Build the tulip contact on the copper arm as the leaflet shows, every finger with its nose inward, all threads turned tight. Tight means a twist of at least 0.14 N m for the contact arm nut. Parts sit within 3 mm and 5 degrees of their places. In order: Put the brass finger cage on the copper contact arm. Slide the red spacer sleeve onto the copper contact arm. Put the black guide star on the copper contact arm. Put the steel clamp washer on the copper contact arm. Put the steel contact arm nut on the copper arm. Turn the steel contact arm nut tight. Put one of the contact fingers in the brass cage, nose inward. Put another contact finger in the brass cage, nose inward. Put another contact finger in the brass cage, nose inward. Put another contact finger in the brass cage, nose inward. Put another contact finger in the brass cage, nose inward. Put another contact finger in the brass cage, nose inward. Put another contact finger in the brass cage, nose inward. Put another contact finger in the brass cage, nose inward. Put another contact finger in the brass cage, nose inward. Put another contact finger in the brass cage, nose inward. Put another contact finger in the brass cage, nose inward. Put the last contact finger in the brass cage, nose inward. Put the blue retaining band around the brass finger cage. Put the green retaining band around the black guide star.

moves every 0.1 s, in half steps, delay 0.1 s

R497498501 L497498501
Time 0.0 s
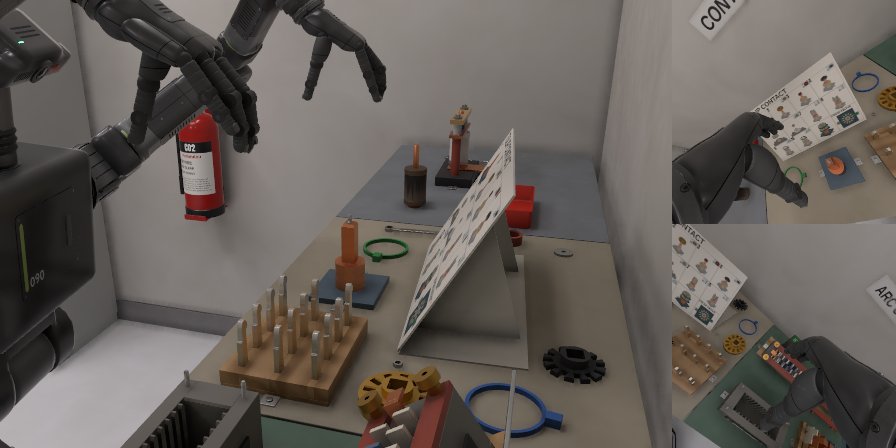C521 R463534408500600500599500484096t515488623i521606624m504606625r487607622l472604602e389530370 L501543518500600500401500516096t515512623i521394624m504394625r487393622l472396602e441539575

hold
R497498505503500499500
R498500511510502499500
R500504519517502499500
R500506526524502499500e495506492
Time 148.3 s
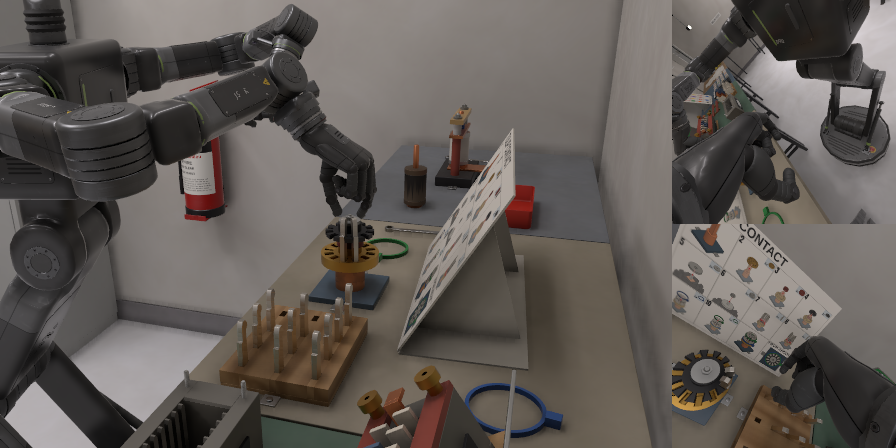C521 R503583485501600500593499464012t515528624i516566626m506544574r490540566l479539560e433543428 L460568580500600500555500583029t516484607i516422608m506457574r490460566l479461559e434540658

R495534456499594502500e533514541
R494538458501594503500e534502544
R495540463501594503500e533484545
R496546469499594502500e535472552
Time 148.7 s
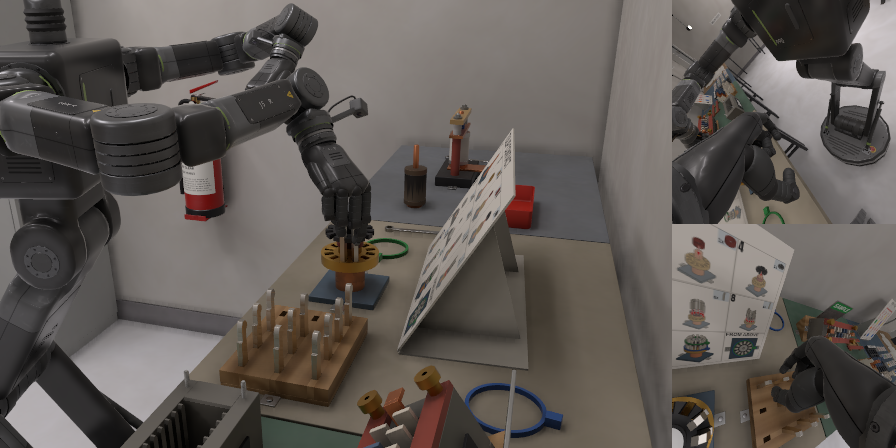C521 R503590476500600500550500413012t515528624i516566626m506544574r490540566l479539560e439544435 L461569580500600500555500583029t516484607i516422608m506457574r490460566l479461559e434539658

R498544477499592502500e537468557
R497542486499586502500e534478558
R499532494500572500500e527484554 Le502498501
R498524496500550500500
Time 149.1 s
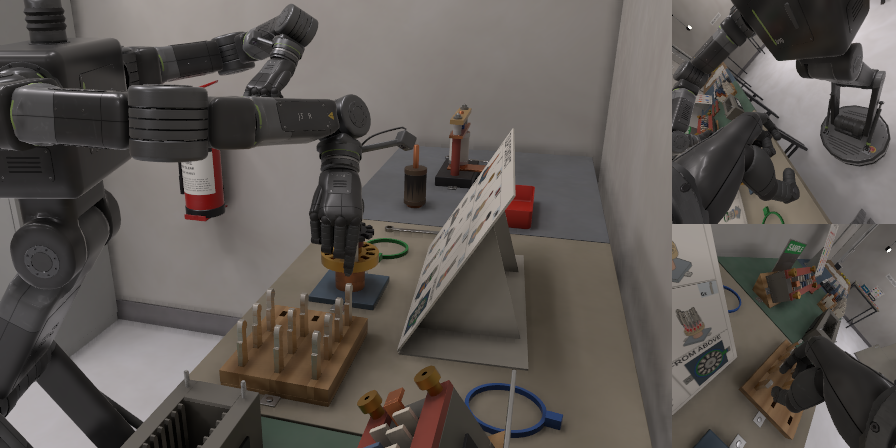C521 R503600472499600500488499401012t515528624i516566626m506544574r490540566l479539560e446539446 L461569580500600500555500583029t516484607i516422608m506457574r490460566l479461559e434539658

R497514498500530500500
Re504494512 Le503502499
hold
R498498499501500498500
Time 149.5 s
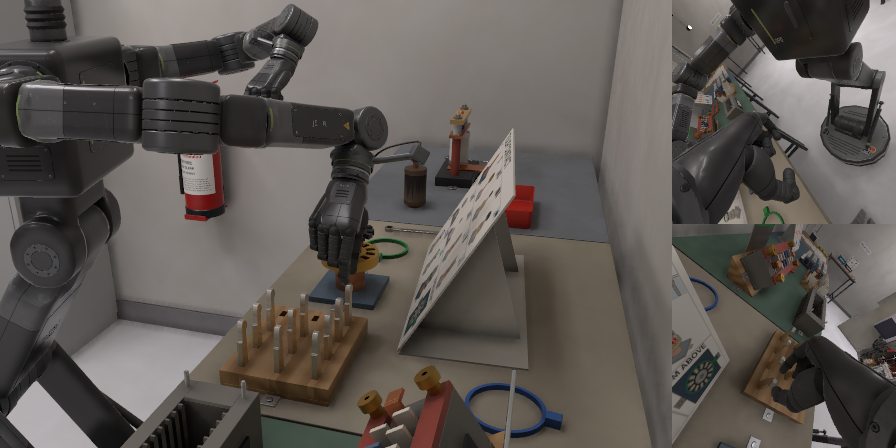C521 R503602472499600500469499405012t515528624i516566626m506544574r490540566l479539560e449538452 L461569580500600500555500583029t516484607i516422608m506457574r490460566l479461559e434539658

R498500499
R498498499500500500500
R498500499
R498512499e503498507 Le503500499
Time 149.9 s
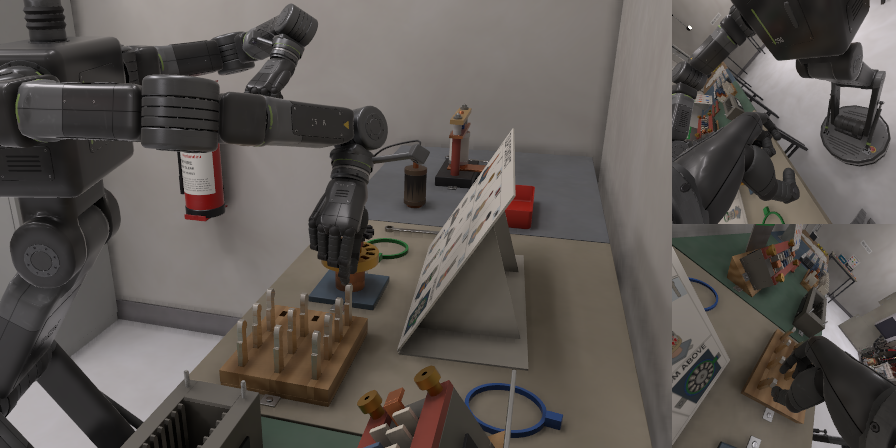C521 R503602472499600500469500405012t515528624i516566626m506544574r490540566l479539560e449537452 L461569580500600500555500583029t516484607i516422608m506457574r490460566l479461559e434539658

R498526499500502500500e504496512
R498528499
R498524499t500503500i500497500
R498514499t500505500i500495500
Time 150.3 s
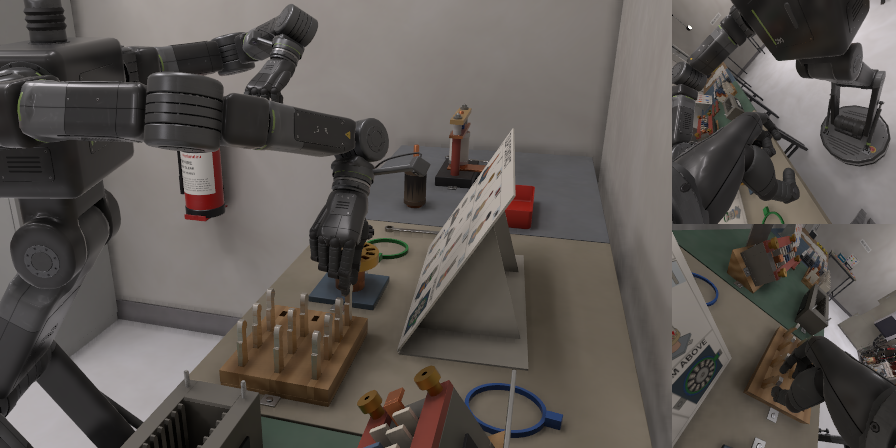C521 R503608472499600500468499405012t515528624i516566626m506544574r490540566l479539560e450537453 L461569580500600500555500583029t516484607i516422608m506457574r490460566l479461559e434540658

Ri500494500
Rt499504500i500494500
Rt500501499i500498499
Rt501507498i501492497m500500499r500500499l500500499
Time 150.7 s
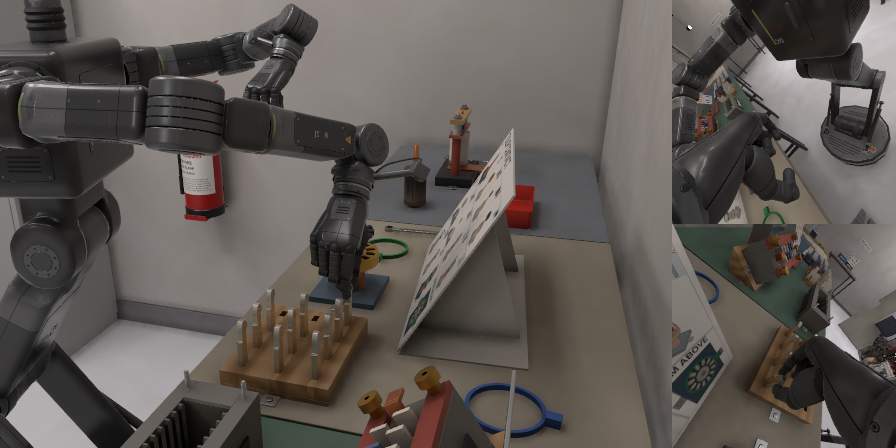C521 R503609472499600500468500405006t515531625i515561626m506544574r490540566l479539560e450539453 L461569580500600500555500583029t516484607i516422608m506457574r490460566l479461559e434540658

Rt502514496i503487495m500500497r500500497l500500497
Rt502517494i503484494
R498494499m500500497r500500497l501500497
R498474499i502484494m500500497r500500497
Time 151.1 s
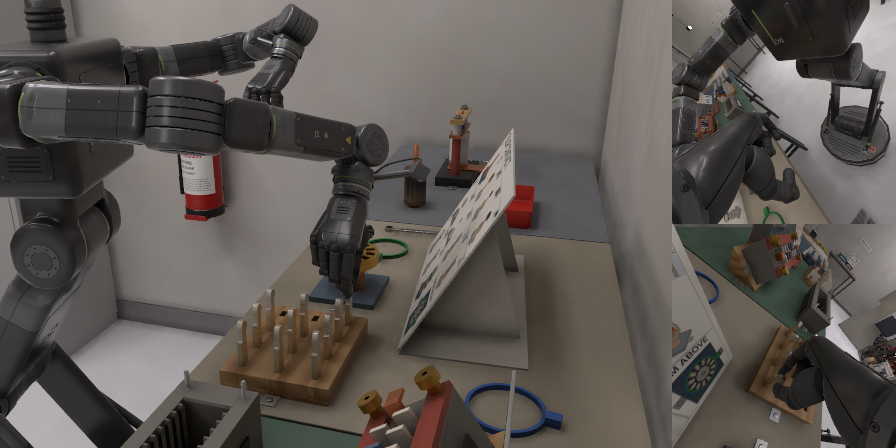C521 R503609472499600500468500405004t515533624i516560625m507544571r490540563l479539557e450539453 L461569580500600500555500583029t516484607i516422608m506457574r490460566l479461559e434540658

R497450501499496497500m500500497l501501498e497462498
R498424506499478497500m500500497r500500497l500500498e490436493
R503406514500458500500e485430490
R507396533499440502500m500500497r499500497l500500498e483432493
